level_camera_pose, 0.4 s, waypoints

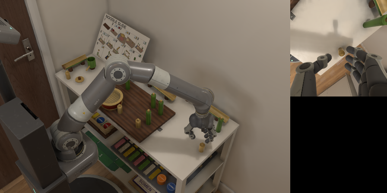R 271 1254 956, 8 100 4, 100 -8 1, 43, tips 0 -34 176, 30 32 178, 0 32 178, -30 32 178. Base. Camera 1371, 0 71 70, 100 0 0
R568814489508600504600492501043t500500500i500500500m500500500r500500500 B500500500

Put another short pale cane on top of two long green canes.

R572818487509600500600491500043i500500499 B501500500
